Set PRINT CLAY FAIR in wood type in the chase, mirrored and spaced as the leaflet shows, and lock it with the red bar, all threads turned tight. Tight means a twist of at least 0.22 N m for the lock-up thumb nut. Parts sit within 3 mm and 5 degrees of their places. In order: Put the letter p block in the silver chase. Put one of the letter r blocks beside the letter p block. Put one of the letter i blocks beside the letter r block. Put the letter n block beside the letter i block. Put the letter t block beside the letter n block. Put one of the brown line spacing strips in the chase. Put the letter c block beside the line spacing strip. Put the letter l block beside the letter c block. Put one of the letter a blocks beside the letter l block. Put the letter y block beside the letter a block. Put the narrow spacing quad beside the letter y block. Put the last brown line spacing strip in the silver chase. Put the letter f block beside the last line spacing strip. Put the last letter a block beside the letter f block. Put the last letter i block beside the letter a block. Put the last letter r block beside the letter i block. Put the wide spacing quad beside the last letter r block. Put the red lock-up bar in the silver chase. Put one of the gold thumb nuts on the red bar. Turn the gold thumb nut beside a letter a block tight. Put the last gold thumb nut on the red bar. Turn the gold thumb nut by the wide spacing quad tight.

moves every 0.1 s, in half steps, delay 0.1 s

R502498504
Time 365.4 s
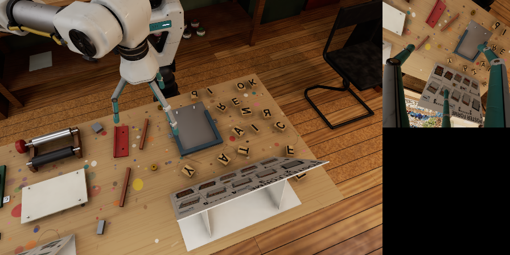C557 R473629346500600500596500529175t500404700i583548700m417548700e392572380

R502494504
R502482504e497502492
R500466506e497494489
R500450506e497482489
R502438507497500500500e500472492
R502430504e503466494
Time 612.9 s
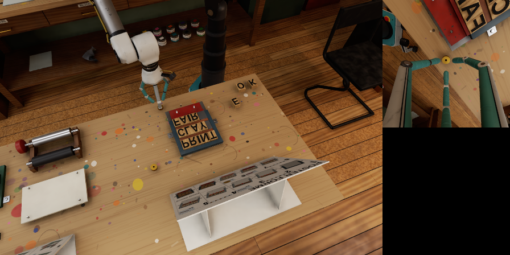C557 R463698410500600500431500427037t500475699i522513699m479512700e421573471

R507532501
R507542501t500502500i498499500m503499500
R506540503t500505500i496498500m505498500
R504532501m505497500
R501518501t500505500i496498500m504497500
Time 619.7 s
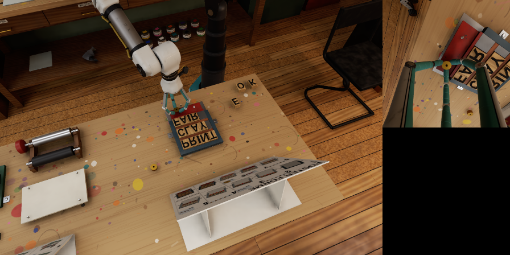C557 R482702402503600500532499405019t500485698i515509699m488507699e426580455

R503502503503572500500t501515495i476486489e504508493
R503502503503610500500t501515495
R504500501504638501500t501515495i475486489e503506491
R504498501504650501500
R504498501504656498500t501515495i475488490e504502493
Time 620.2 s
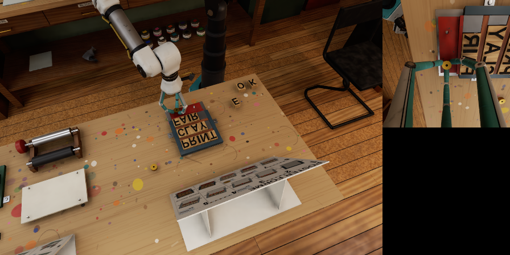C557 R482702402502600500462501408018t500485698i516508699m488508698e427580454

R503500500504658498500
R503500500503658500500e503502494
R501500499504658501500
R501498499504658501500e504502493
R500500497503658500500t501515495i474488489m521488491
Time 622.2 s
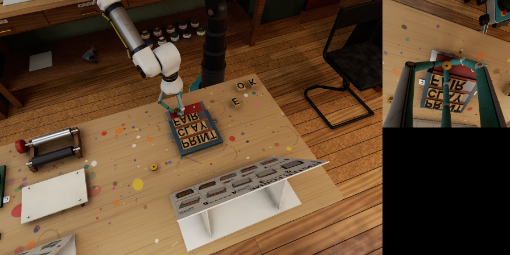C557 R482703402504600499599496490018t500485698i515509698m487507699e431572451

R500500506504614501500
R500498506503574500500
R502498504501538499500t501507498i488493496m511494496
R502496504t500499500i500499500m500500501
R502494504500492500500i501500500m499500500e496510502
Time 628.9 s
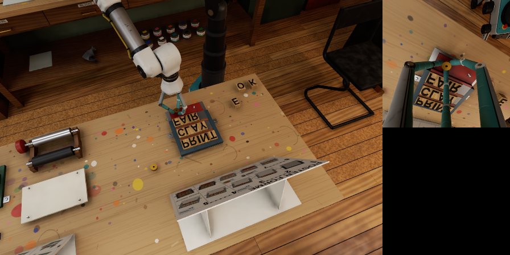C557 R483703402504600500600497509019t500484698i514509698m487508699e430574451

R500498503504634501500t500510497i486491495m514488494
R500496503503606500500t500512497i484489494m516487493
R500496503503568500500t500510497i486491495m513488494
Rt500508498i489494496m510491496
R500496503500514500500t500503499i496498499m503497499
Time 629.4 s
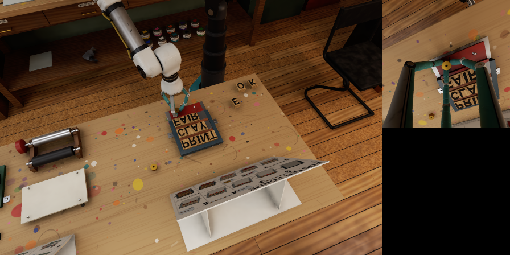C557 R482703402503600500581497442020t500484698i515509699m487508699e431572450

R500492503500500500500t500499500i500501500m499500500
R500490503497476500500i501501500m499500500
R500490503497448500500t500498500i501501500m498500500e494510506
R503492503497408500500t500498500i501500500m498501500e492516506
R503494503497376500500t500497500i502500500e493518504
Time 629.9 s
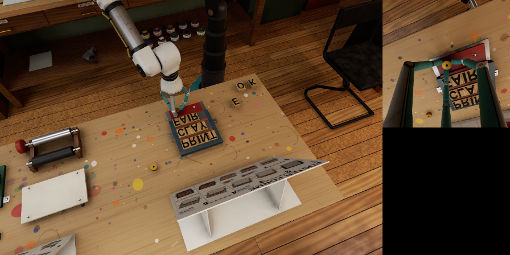C557 R482702402503600499592497462025t500481698i517511699m484509699e430573452

R501496501496356502500t500499500m498502500
R501498501494346500500t500498501i502501500m497502500e496516502
R501496501494344500500t500498501
R501498501494342500500t500498501m498501500e494518503
R501498501496342502500t500498500
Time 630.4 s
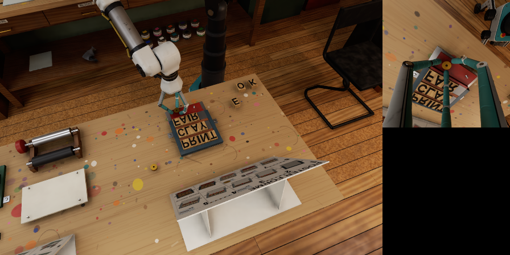C557 R482702402504600500579497561032t500478699i520511699m481511700e429575453

R503498503496342502500e494522500
R503496503496342502500t500499500
R503498503494342500500
R503498503494342500500e497514500
R503498503496342499500
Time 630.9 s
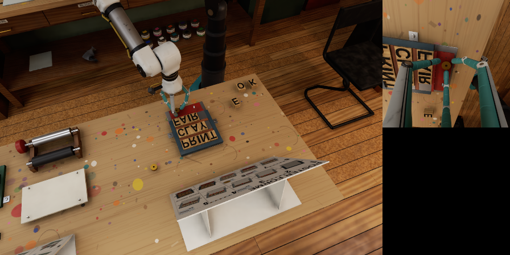C557 R483702402503600500469501595033t500476699i520511699m480512700e428577453

R503498503496342499500e496516502
R500498503496342502500
R500498503494342500500e497514500
R503498503494342500500
R503496503496342499500e497514503
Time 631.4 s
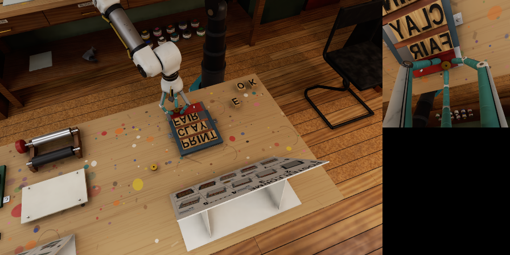C557 R483702402503600500401503515033t500476699i520511699m480512700e427578454

R501496501494342500500
R501496501494342500500e499514501
R501498501494344500500
R500498503496344502500e497512500
R500498503496342502500
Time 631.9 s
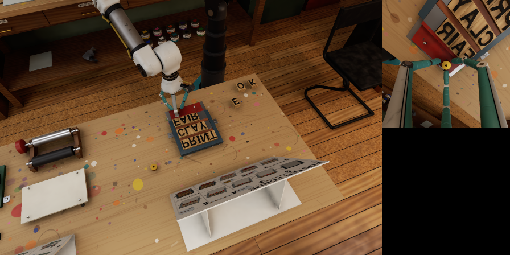C557 R482702402503600500442501418033t500476699i520511699m480512700e427580455

R501498501496342502500e497512500
R501498501497346500500
R501500501497366500500
R501502501497392500500t500503500i498499500m502498500e500510497
R501504501497430500500t500505500i496498500m504497500
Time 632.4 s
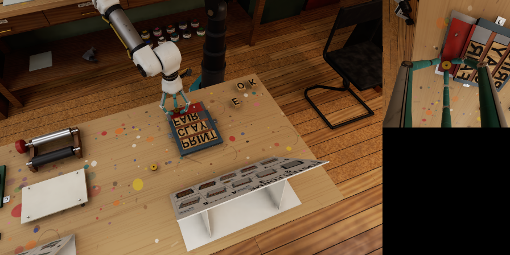C557 R482702402503600500527499404032t500477699i520511699m480511700e426580455

Rt500505500i496498500m504497500
R500502503t500505500i496498500m504498500
Rt500502499i497498499m503499499
Rt500507497i490494496m509495496
Rt500510496i485491494m514492494
R501498501t500512496i483490493m515491494
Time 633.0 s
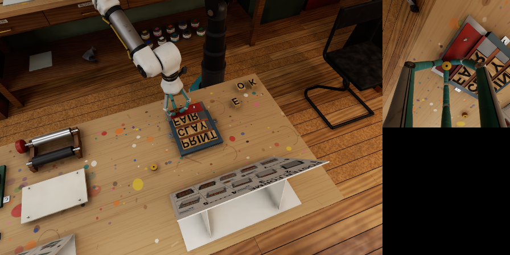C557 R482703402503600499542498409020t500484698i515508699m486508698e426581455

Ri484491494
R501498501500514500500
R501498501500536500500
R501496501503572500500
R501496501503608500500e503502494
R501498501506636500500i483494494
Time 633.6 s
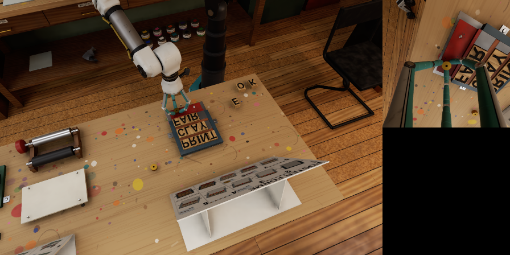C557 R482703402503600500511499401020t500484698i516507699m487508698e427580455

R503498503504650501500e501504496
R501498501506656500500
R501498501503658500500e501502496
R501496501503658500500
R501498501503658500500t500511497i482495494m513490495e503500494
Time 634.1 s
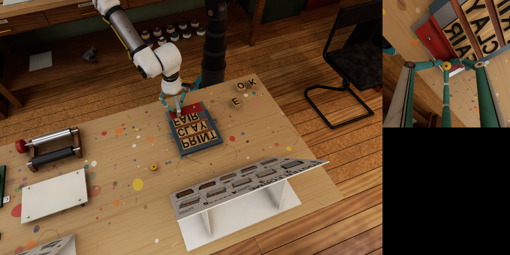C557 R482703402503600500418502443019t500484698i515507698m487508698e427580454

R501498501506658500500t500513496i480493493m515489494
R501498501506658500500t500512496i481494494m514490494e503502494
R501498501506658500500t500511497i484494495m514491495
R501498501504658501500e503500494
R502498504504658501500
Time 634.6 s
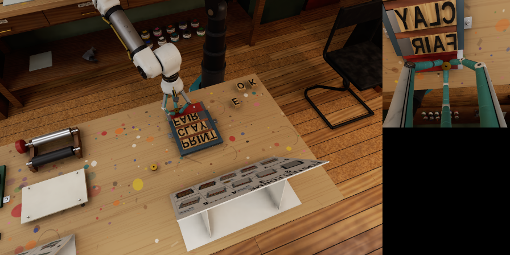C557 R483703402503600500412502548019t500484698i514508698m486507699e428579453

R503498503504658501500e503498494
R501498501504658498500
R501498501504658498500e504498496
R501498501506658500500
R501498501504658501500m516491494e505498491
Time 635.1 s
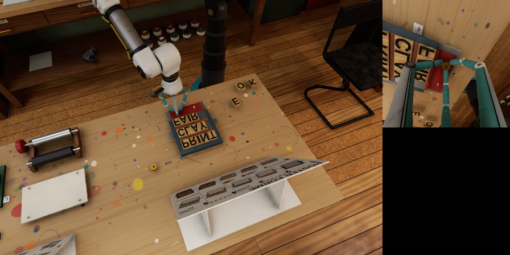C557 R483703402504600500515499599019t500484698i514508698m486507699e428577453

R501498501504658501500
R503498503504658501500e503498494
R502498504506658500500
R501498501504658498500e506498494
R501498501504658498500
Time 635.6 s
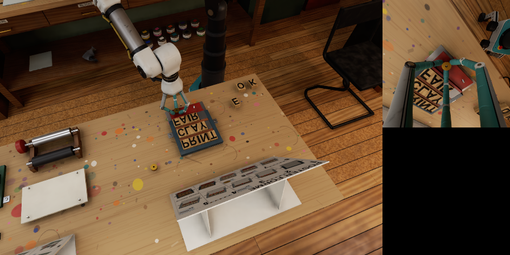C557 R482703402503600500591497541019t500484698i514509699m486508699e429576452

R501498501503658500500e507494493
R501498501504646501500
R501498501503624500500e505500491
R501498501503590500500
R501498501501552499500
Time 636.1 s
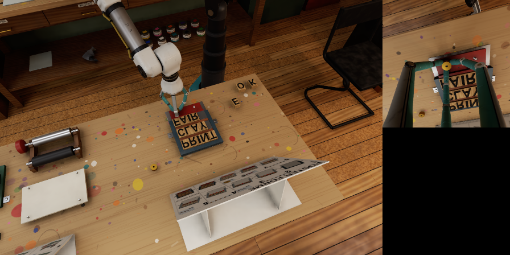C557 R482703402503600499586497450019t500484698i515509699m486508699e430574451

R501496501t500505498i491497497m507495497
R501494501t500501500i499500500m500500501
R501492501500488500500t500499500i501501500m499500500
R501490501499464501500t500499500i501501500m499501500
R501490501497428500500t500498499i501501499m498501499e497510503
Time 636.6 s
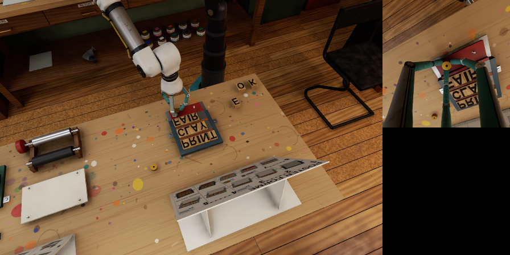C557 R482702402503600500585497447024t500482699i517510699m485509699e430573451

R501492501497392500500t500498500i502501500m498501500e493516504
R503496503496364499500t500497500i502501500m497501500e493518504
R501498501494350500500i502501500m497502500
R503498503494344500500t500497500i502501500e497516500
R503498503494342500500t500498501m498501500
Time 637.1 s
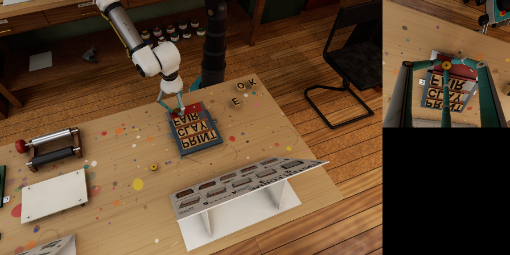C557 R482702402504600500595497532031t500478698i519511699m481511699e429575453

R503498503496342502500e496518502
R501498501496342502500
R501496501494342500500e497516500
R501496501494342500500
R502498504494342500500e496514502
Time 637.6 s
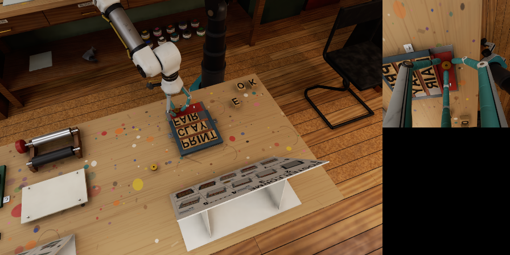C557 R483702402503600500513499599033t500477699i520511699m480511699e428577454

R502498504494342500500
R503498503494342500500e497516500
R501498501496344502500
R500498503496344502500e497514500
R501498501496342502500
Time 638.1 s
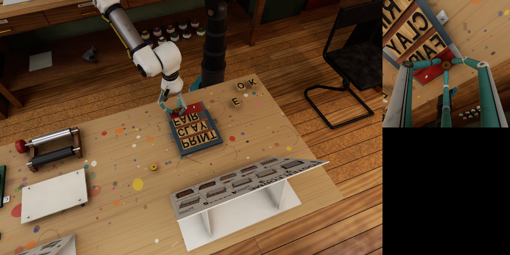C557 R483702402503600500417502556033t500477699i520511699m480511699e427578454

R501498501496342499500e496514502
R501496501496342499500
R500498503496342499500e496512502
R500498503494342500500
R501498501494342500500e499510501
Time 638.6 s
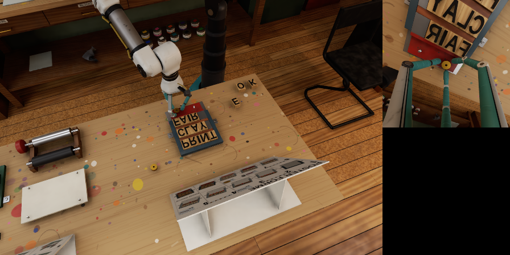C557 R482702402503600500419502441033t500477699i520511699m480511699e427580455

R501498501494342500500
R501498501496342502500e497512500
R501496501496342502500
R503498503496354502500e499512499
R503502503497376500500
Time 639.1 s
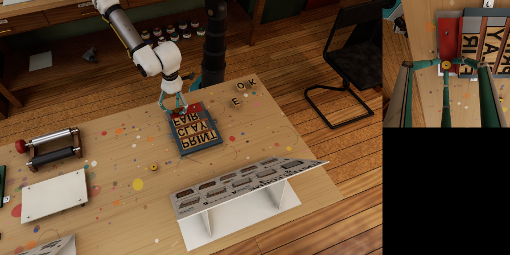C557 R482702402503600499504499400033t500477699i520511699m480511699e426581455

R503504503497412500500t500505500i497498500m504498500
R501504501500450500500
R501502501500478500500t500505500i497498500
Rt500503500i497498500m503498500
Rt500503500i497498501m503498501
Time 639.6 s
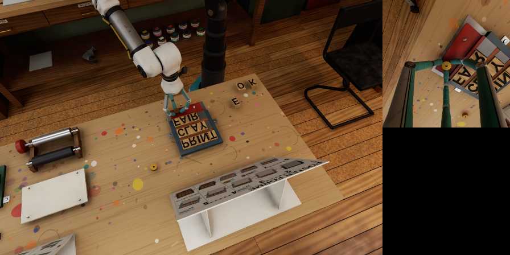C557 R482703402503600500542499409023t500482700i516509699m484509699e426581455

R501498501t500503499i498499499m502499499
Rt500508497i492496497m508496497
Rt500512495i486492494m514492494
R501498501500504500500t500513496i484491494m516491494
R501498501500524500500
R503496500500552500500t500512496i484491494e501506496
R504496501503592500500
R504498501503624500500e501506496
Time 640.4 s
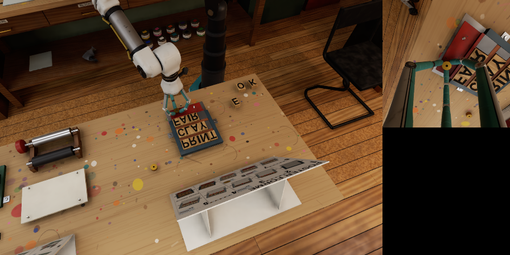C557 R482703402503600500527499404019t500484699i515508699m487508698e426581455

R504498501503646500500t500513496i482491493m515491494
R503496500504654501500t500515495i480490492m517489493e503502494
R503496500506656500500t500517494i478488491m520488491
R503498500506658500500t500518494i477488491m521488491e503502494
R503498500503658500500
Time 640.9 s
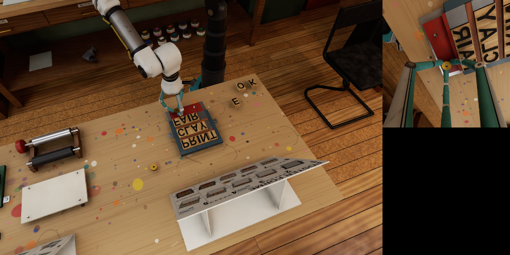C557 R483703402503600500433502426019t500485699i515508698m486507698e427580454

R501498501504658501500i478488491e503502494
R500496500504658501500
R500498500506658500500e501504496
R500498500503658500500
R500498500503658500500e503500497
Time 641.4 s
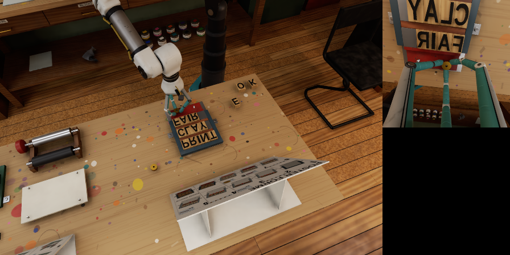C557 R483703402503600501404503527018t500485699i514508698m486507698e427580454

R500498500504658501500
R499498501506658500500e504496496
R499498501506658500500e503498494
R499498501506658500500
R500498503504658501500e503498494
